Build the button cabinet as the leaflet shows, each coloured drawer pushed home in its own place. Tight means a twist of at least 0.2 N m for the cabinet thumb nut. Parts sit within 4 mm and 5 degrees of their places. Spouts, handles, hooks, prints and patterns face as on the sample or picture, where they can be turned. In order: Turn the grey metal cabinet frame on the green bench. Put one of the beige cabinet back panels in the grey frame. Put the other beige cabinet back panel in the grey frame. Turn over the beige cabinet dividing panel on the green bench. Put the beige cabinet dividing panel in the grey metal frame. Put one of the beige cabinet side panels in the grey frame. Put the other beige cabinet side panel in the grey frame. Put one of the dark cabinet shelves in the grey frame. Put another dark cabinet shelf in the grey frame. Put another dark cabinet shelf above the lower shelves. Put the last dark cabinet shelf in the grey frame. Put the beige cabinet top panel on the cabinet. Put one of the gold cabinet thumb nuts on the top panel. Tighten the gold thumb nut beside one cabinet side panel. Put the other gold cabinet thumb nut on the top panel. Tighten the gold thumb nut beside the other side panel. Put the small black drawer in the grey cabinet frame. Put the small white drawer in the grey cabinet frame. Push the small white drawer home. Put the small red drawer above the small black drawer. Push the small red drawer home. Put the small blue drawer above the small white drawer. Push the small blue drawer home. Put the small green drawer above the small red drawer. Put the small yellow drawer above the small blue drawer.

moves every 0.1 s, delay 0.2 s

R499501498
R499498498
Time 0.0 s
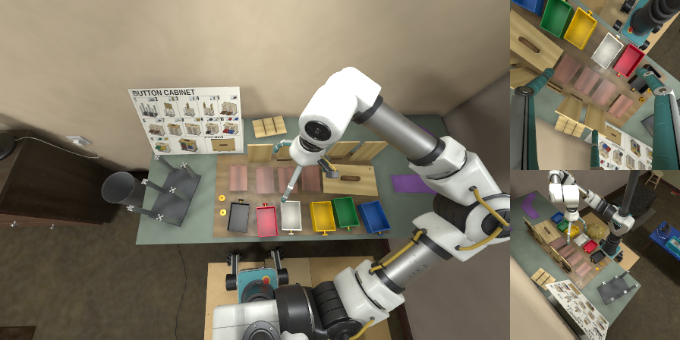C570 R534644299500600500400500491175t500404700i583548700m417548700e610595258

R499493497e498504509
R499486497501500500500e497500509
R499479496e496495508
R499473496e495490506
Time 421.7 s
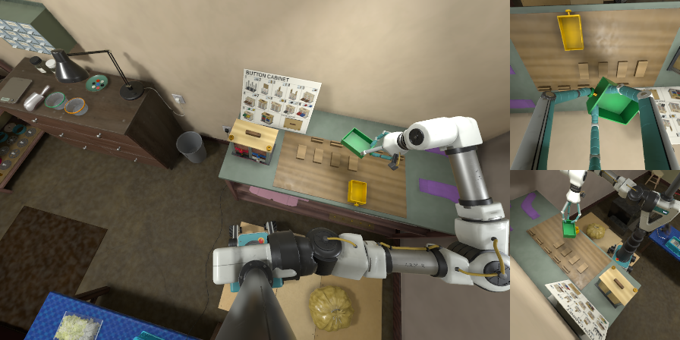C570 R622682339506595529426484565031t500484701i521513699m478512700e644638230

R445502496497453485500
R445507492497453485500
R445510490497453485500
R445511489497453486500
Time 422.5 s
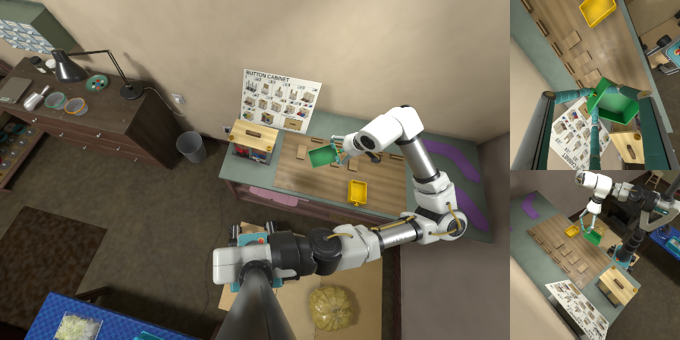C570 R588684337506595530406516469031t500484701i521513699m478512700e644654260

R445512488496453485500e481501548
R445512488496453485500e479492546
R445511488496453486500e478489544
R444511488496452486500e475484544
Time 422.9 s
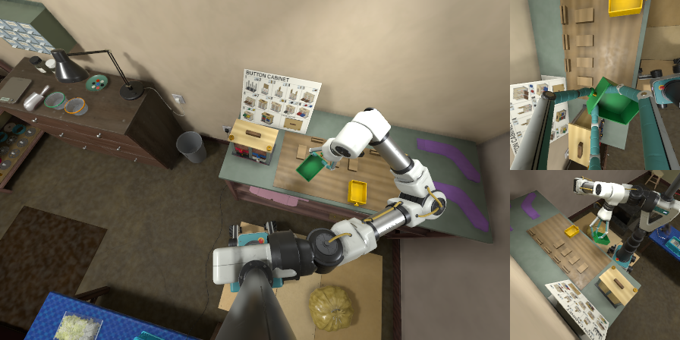C570 R571688334507595529438527426031t500484701i521513699m478512700e639658275

R444512488496452486500e474479542
R444512488496453486500e471473541
R445512487496453486500e468472540
R445512487496453486500e466471539
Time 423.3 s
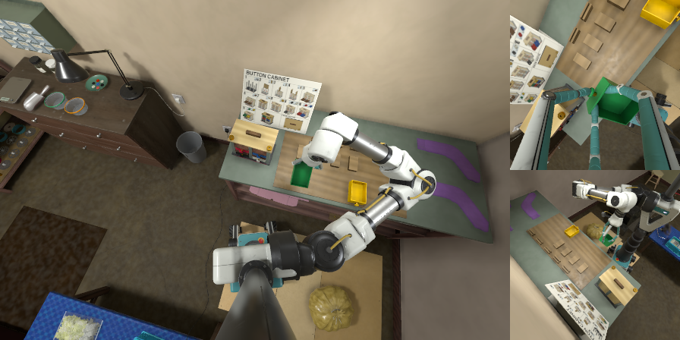C570 R556691331507595529482530406031t500484701i521513699m478512700e631653290

R446513487496453486500e461475540
R446512488496453486500e457481541
R445513488496453486500e453480538
R445512488496453487500e450483537
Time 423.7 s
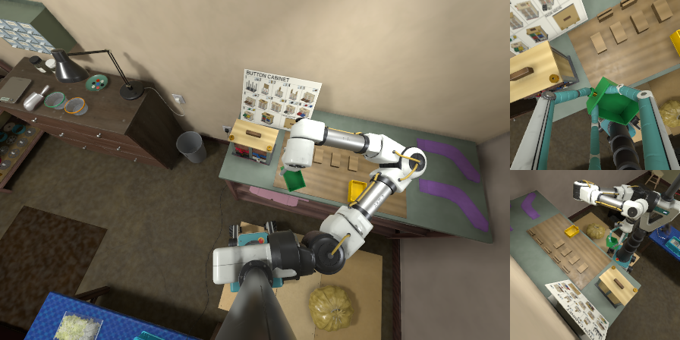C570 R537696327508595529542523412031t500484701i521513699m478512700e620643303

R445512487496453486500e448489535
R445512487496452486500e445495533
R445514488496452486500
R445512489496453486500
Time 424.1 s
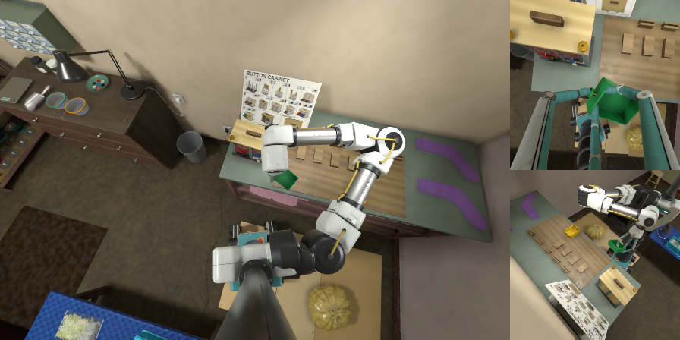C570 R520700325508596528583510445031t500483701i521513699m478512700e603637317

R445512487496453487500
R445513487495453487500
R446513489495452486500
R447514492496452486500
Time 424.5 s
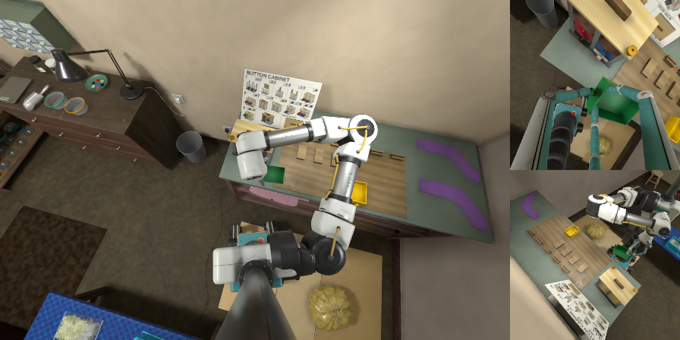C570 R504703321508596528600493493031t500483701i521513699m478512700e583634326

R449515495496452486500
R451516499496453487500
R455517505496453486500
R462520517496453486500
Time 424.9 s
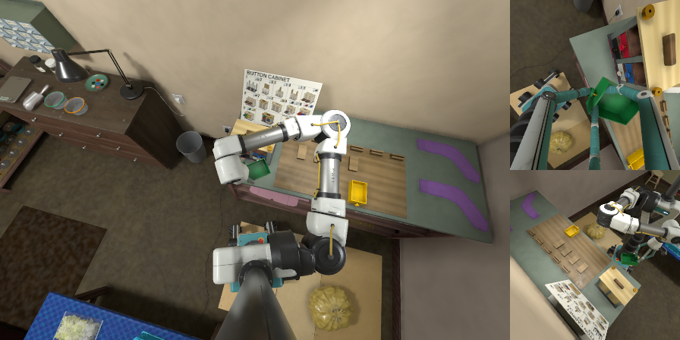C570 R487708319509596528587479544031t500483701i521513699m478512700e564636331

R469523528496454487500
R479525533496460489500
R487524532497469492500
R494518524498480495500
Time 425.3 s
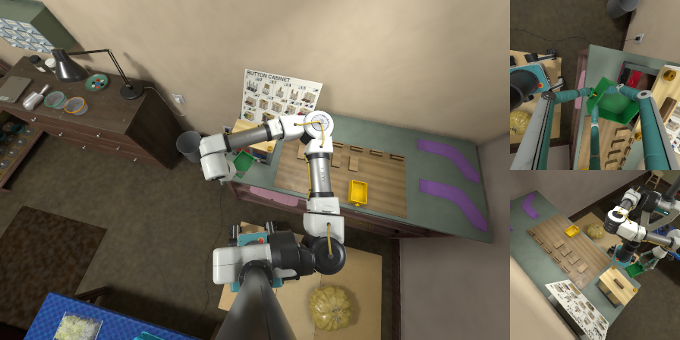C570 R476714325509596527551472581031t500483701i521513699m478512700e553638333

R498512515
R499507507
R499504502501499500500
hold
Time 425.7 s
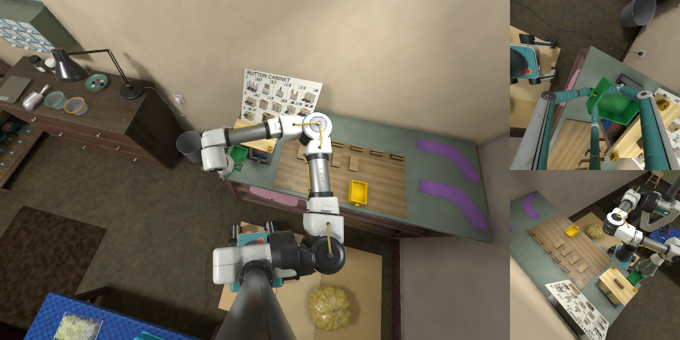C570 R474720332509596527530472591031t500483701i521513699m478512700e553642333

hold
hold
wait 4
R499501500499499498500
R499501503497499497500
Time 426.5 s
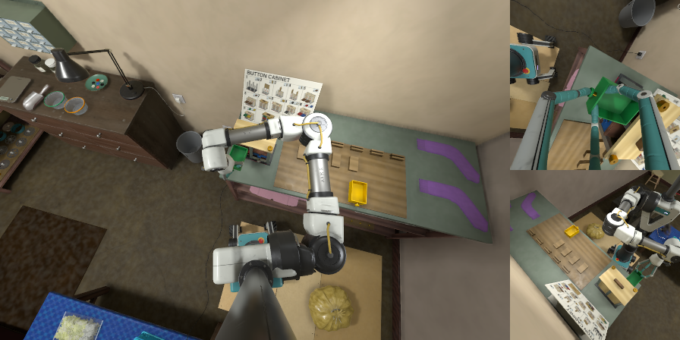C570 R474720333509596527530471591031t500483701i521513699m478512700e553642333

R500501506
R502501509
R503501510
R504500511
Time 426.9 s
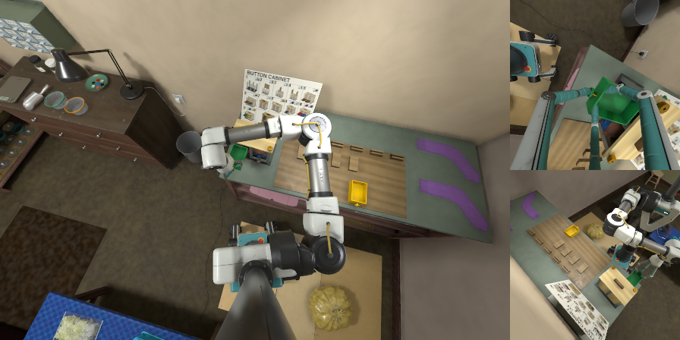C570 R474720334510596526529472592031t500483701i521513699m478512700e553642333

R503500509
R502500507
hold
hold
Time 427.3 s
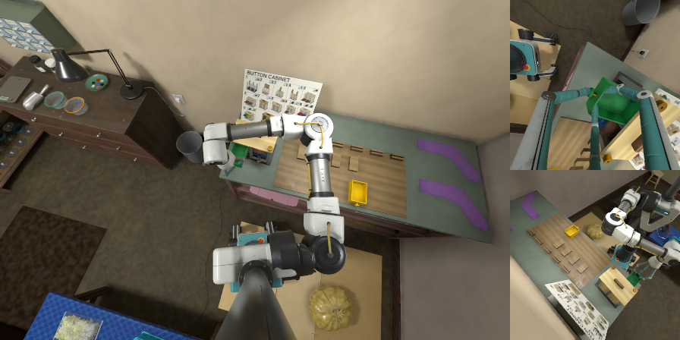C570 R476720338511596525528473592031t500483701i521513699m478512700e555642333

hold
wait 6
R500502503500499499500
R502503509
R505503519
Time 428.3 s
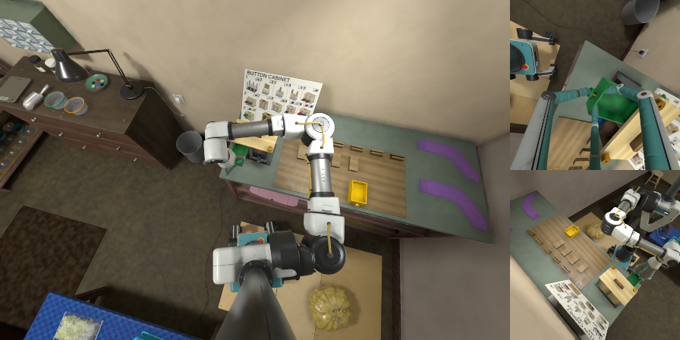C570 R476720339511596525528473592031t500483701i521513699m478512700e556642333

R508501528
R510500534
R511500535
R510501530
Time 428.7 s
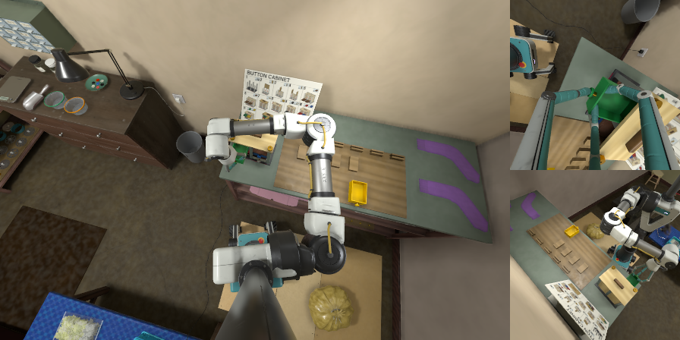C570 R477721344511596525527473592031t500483701i521513699m478512700e557643333

R508501524
R505501516
R503501510
hold
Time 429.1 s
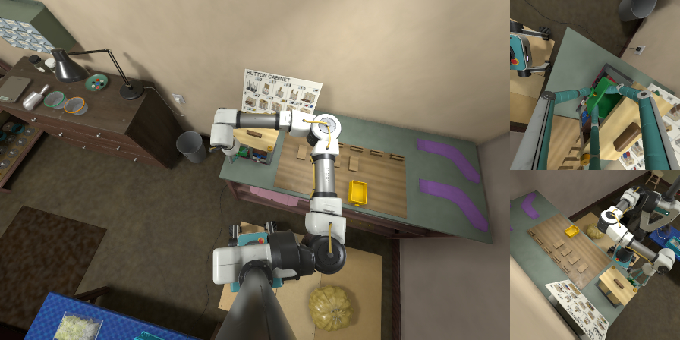C570 R481721355511596524527473592031t500483701i521513699m478512700e562643332

R500500502
hold
hold
hold
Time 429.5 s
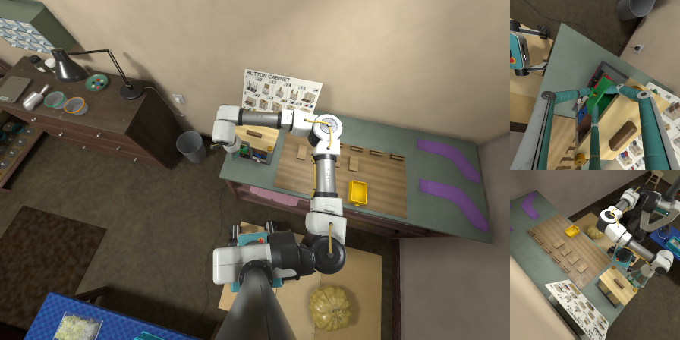C570 R482721357511596525527473592031t500483701i521513699m478512700e562643332

hold
Rt500495499i500499501m501500500
Rt500496498i501498501m502500499
Rt500496498
Rt500495499i501498500
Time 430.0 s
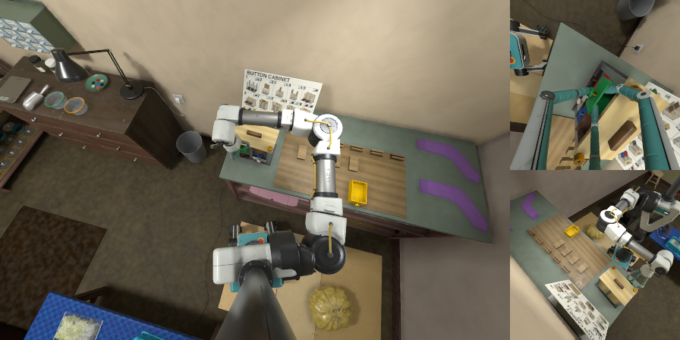C570 R482721358511596525527473592033t500480700i521513700m478512700e562643332

R499501498t500491500m499500500
Rt500489501i499500499
Rt500491502i499501499
hold
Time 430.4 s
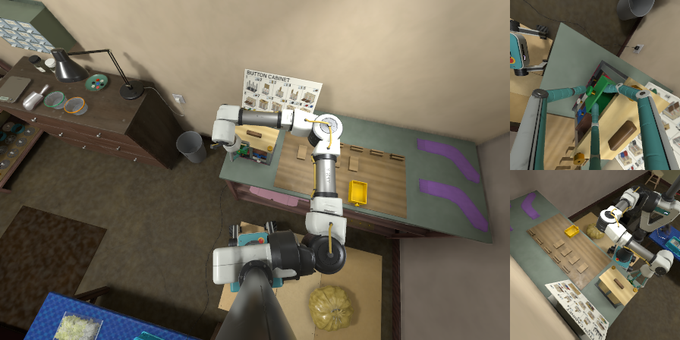C570 R482721358511596525527473592038t500472699i522511700m480512699e562643332

Rt500499500
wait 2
R499497498503501501500
R499493498505501501500
R499488496507501501500
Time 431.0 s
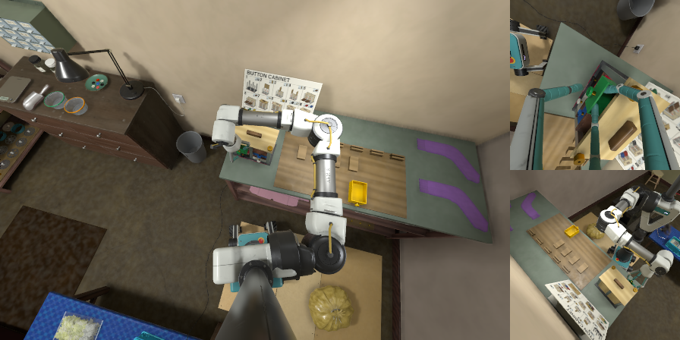C570 R482721358511596525527473592042t500466700i521512699m479512699e562643332

R498485494509501500500t500501500
R496488489511501498500t500502500
R494493483512500497500
R492499479514500495500t500502500
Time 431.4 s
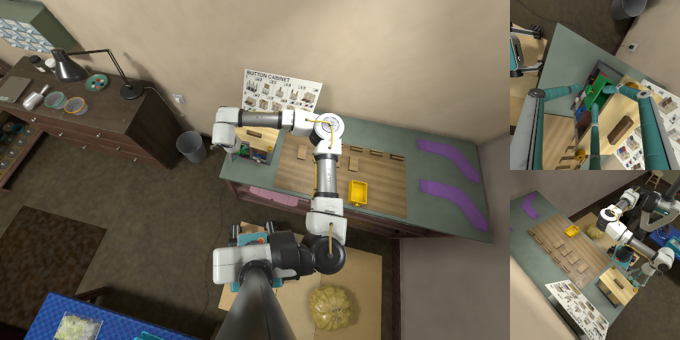C570 R482718358511595531529467590042t500466700i521512699m479512699e563641332

R492505479514500495500
R494512483514500495500
R496517489512500496500e478503501
R498521493511500496500e480504501
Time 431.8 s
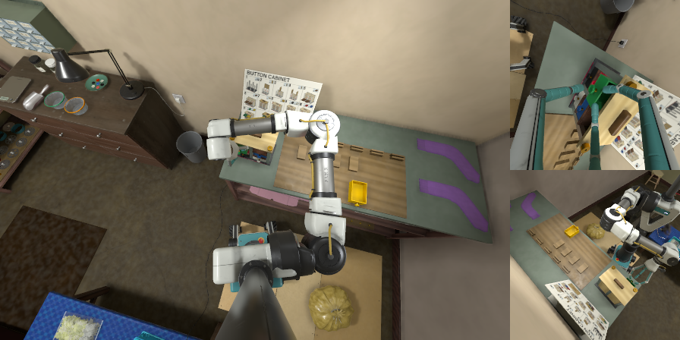C570 R480716353514589544527454584040t500468700i521512699m479512699e556637332

R498522496510500497500e482507501
R499521498510500497500e483509501
R499520500508500497500e488511502
R501514504506500498500e496510502
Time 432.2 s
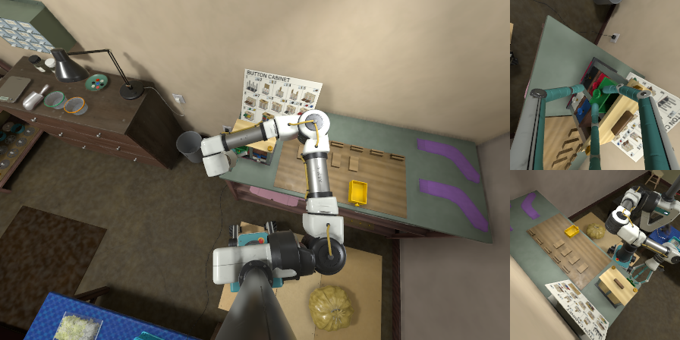C570 R480721352518581555525442578040t500468700i521512699m479512699e549637332

R502508507
R504504511
R505502512
R505501512
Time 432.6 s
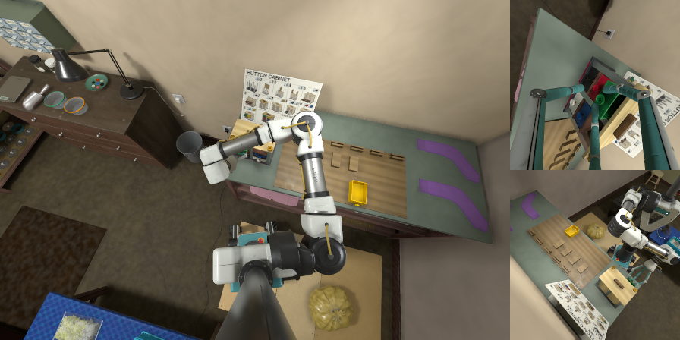C570 R480726353520577561523436573040t500468700i521512699m479512699e546639332

R503500509
R502500505
hold
hold
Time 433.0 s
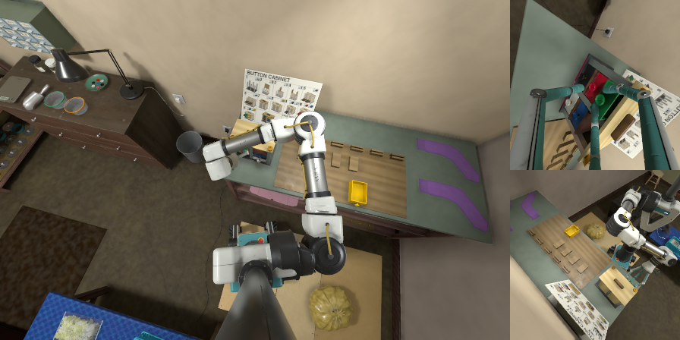C570 R482726357520576561524436573040t500468700i521512699m479512699e548639332

hold
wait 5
R499500500
R500500501500499500500
R501500502
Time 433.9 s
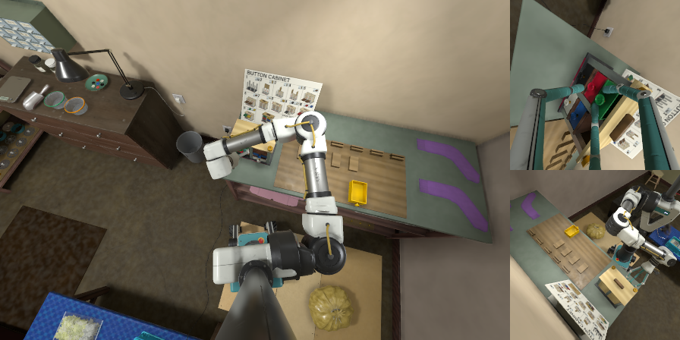C570 R482726358520576561523436573040t500468700i521512699m479512699e549639332

R501500503
R501501504
R501501505
R501501505
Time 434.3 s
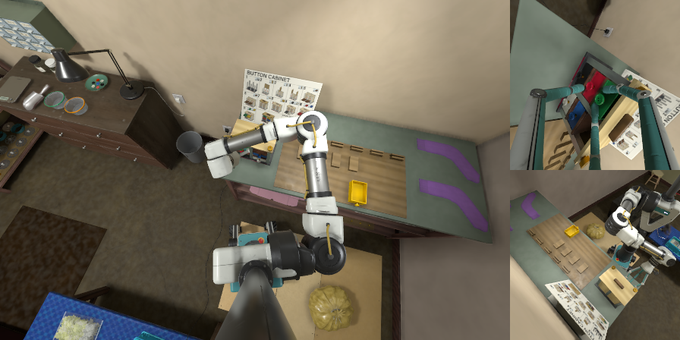C570 R483726359519576561523436573040t500468700i521512699m479512699e550639332

R501501504
hold
hold
Rm500501501
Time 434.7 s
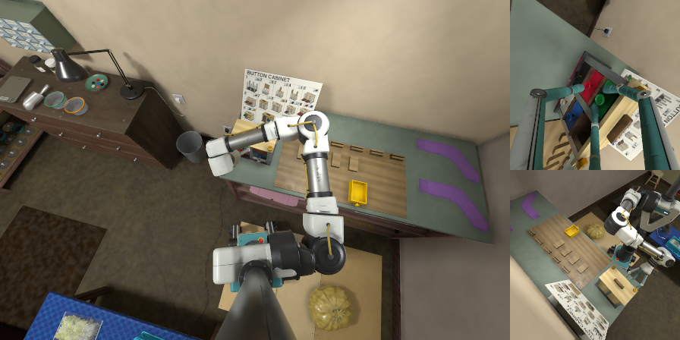C570 R483726361519577561523436573040t500468700i521512699m479512699e551639332

Rm499502501
Rm499502502
Rm499503501
hold
Rm500504499
hold
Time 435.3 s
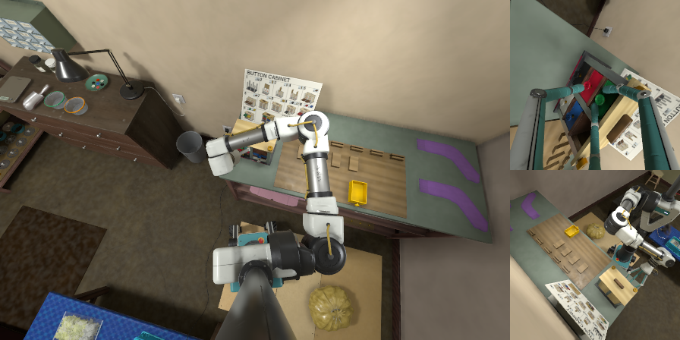C570 R484726362519576562523435573041t500468700i521512699m478512700e551639333

Rm501504498
Rm500504499
hold
R499500499m498505502
Rm499504502
R499499499m500503502
R498496495497500501500m500503502
R497493489494500502500
R503490479491500503500m500502500
R512491471488500503500m500499499
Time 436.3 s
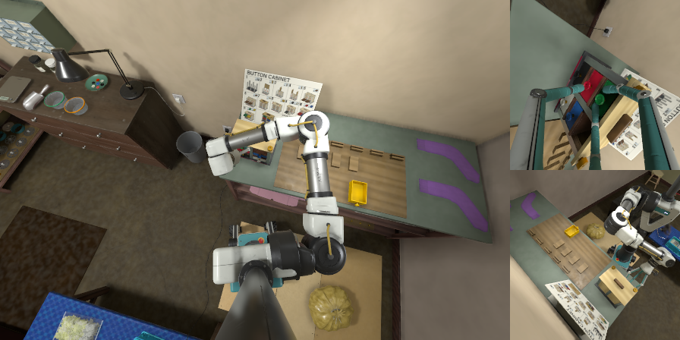C570 R484726361519577561523436573041t500468700i521512699m479513700e551638333

R532498465489499503500m500498499
R551507463491499502500m500498499
R566513464493499502500
R574514466493499501500
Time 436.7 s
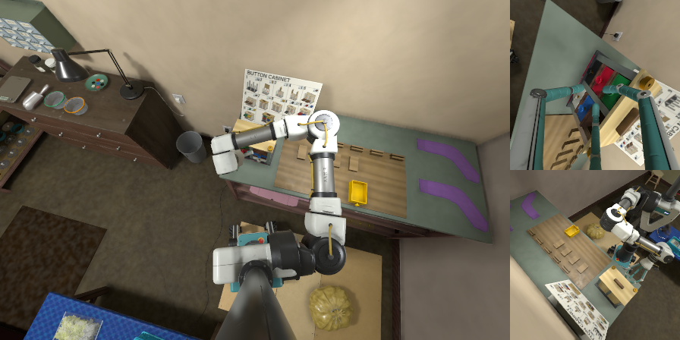C570 R489724352516584552525446580041t500468700i521512699m479514700e559637332

R579511472494499501500
R581508478494499501500
R582504484495499501500
R583502488495499501500
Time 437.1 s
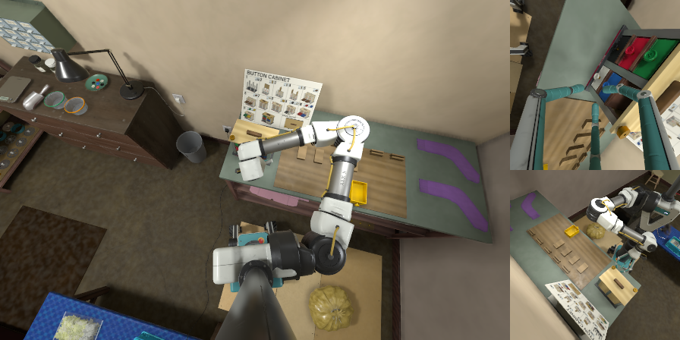C570 R512728342514588546525452584040t500468700i521512699m479513700e582639328

R583500491495499501500
R584499493495499501500
R584499491495499500500
R584500488495499500500
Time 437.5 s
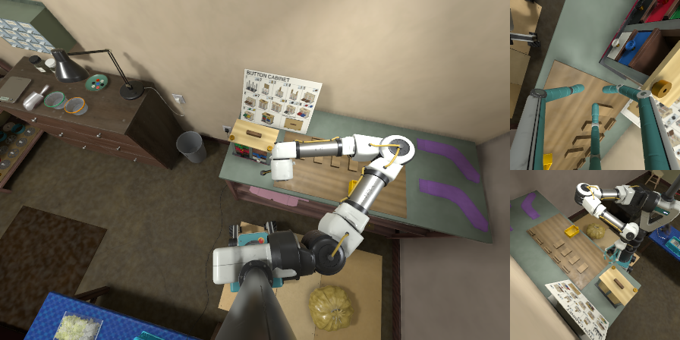C570 R538729339511590541524457587040t500468700i521512699m479513700e612641311

R583502483496499500500
R581504478496499501500
R579506472497499501500
R577507466e521537386
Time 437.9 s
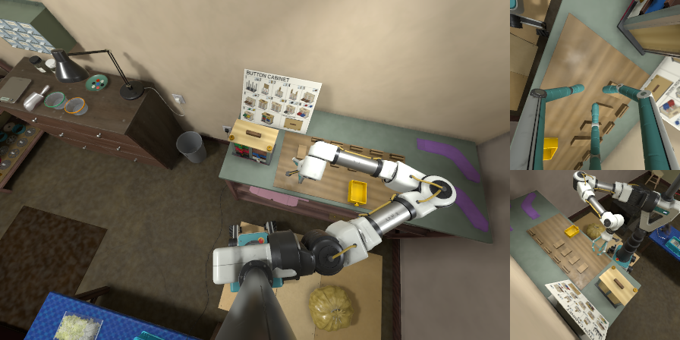C570 R564729335510593537523462590040t500468700i521512699m479513700e637648279

R575509461498499500500e508538389
R573510457e496536392
R572511455498500500500e486530399
R572512454498500500500e478524408
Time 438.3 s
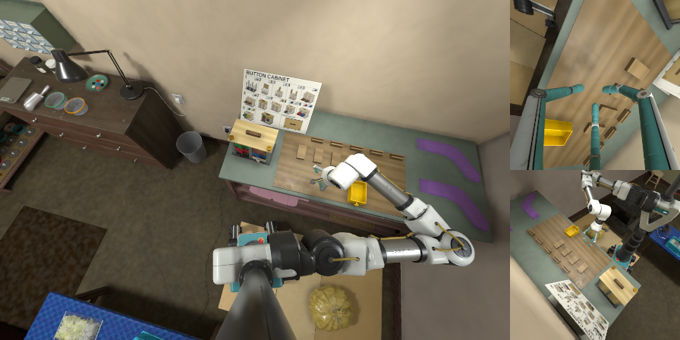C570 R589731326508594534523465591040t500468700i521512699m479513700e646659240

R571512454498500500500e474517418
R571512454498499500500e471513429
R570511454e471506441
R567511457498499500500e476501454
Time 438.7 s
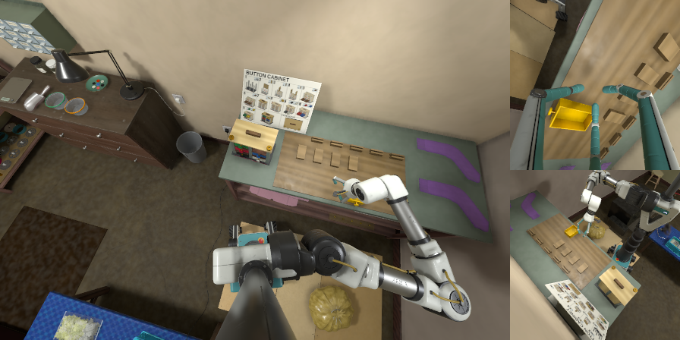C570 R611735312507594532523467592040t500468700i521512699m479513700e639669206

R554515464e484494470
R539518474e494485486
R522517485e503481499
R511513492e507481506
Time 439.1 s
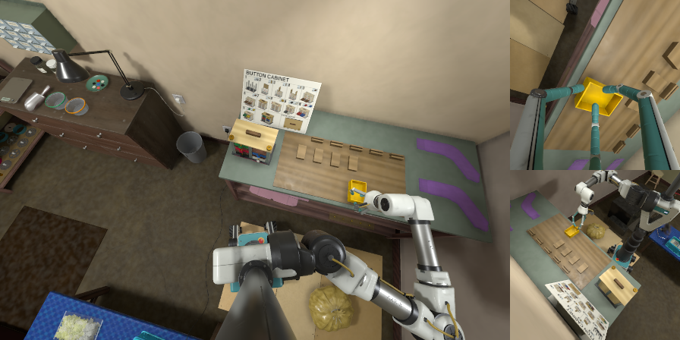C570 R631739300506595531522469592040t500468700i521512699m479513700e629671187

R504508496
hold
hold
hold
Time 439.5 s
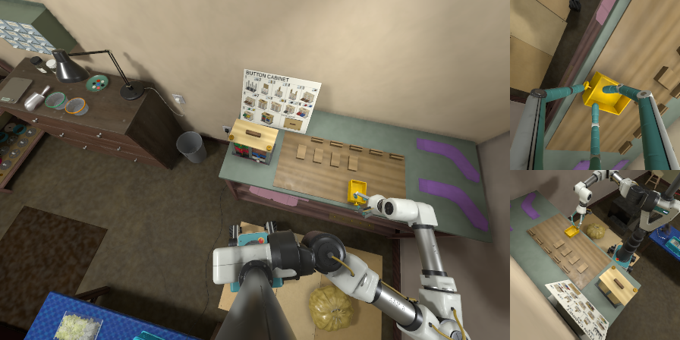C570 R636743297507595530522469593040t500468700i521512699m479513700e628665183

hold
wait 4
R499505499
R499510500e510493513
R499515499e512487517
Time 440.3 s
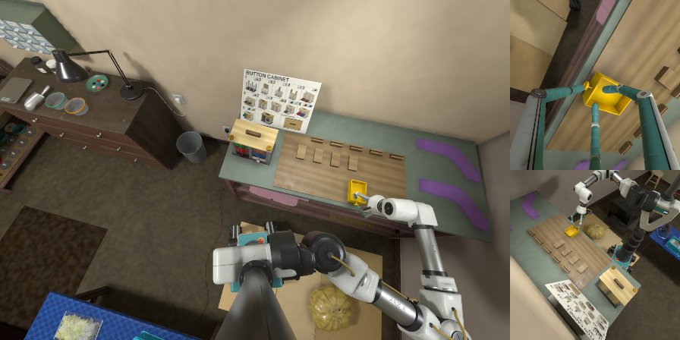C570 R636743297507595530522469593040t500468700i521512699m479513700e628665183

R499517498e512486517
R498515497e510492515
R499511496e508497512
R499506497e506502509
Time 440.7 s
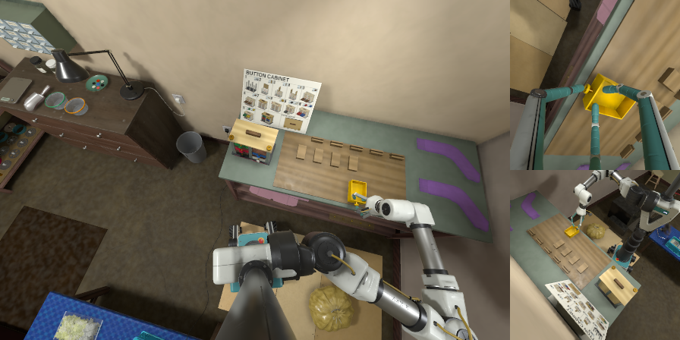C570 R636747297507595530522469593040t500468700i521512699m479513700e629662184

hold
hold
hold
hold
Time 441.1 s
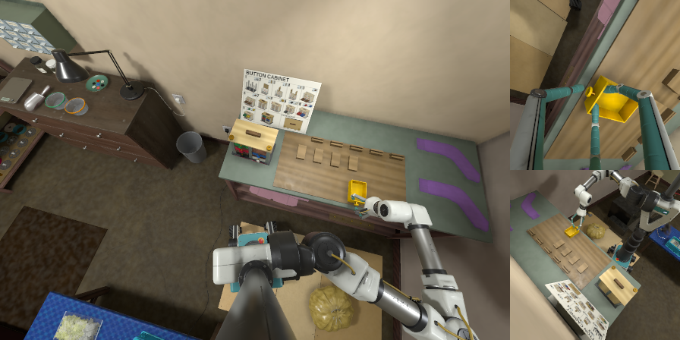C570 R635749297507595530522469593040t500468700i521512699m479513700e629661184

Rt500508500
Rt500506501
Rt500507501
Rt500508500
Rt500509499
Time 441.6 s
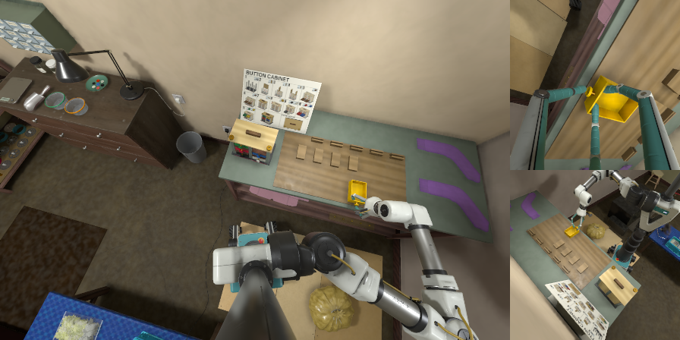C570 R635749296507595530522469593036t500474700i521512699m479513700e629661184

Rt500510498
Rt500511498i500499501m500499500
Rt500511497m499497500
Rt500512497i500495501m499494500
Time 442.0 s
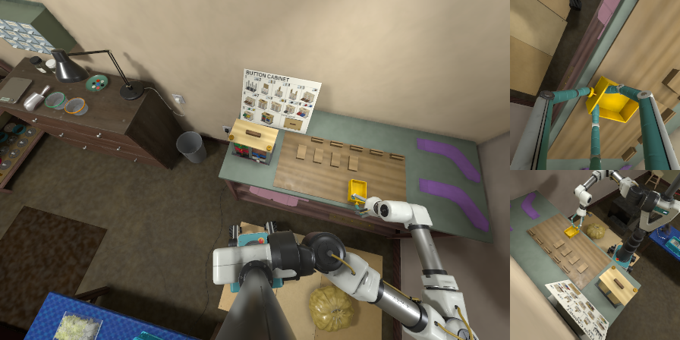C570 R635749296507595530522469593033t500482700i521513699m479514700e629661184

Rt500512496i500492499m499491499
Rt500513496i500490498m500490498
Ri500489498m501489498
hold
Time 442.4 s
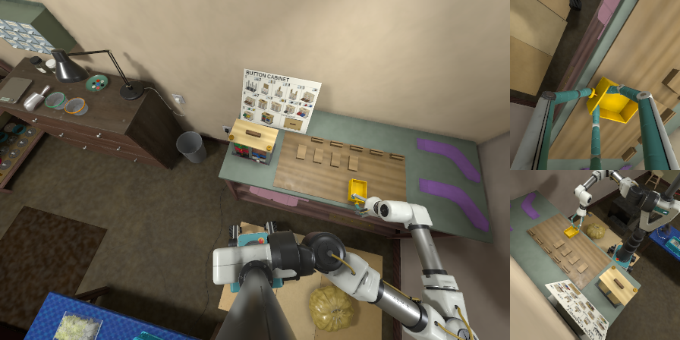C570 R635749296507595530522469593032t500485700i521515701m478515700e629661184

hold
R499492499
R498484499
R492472502
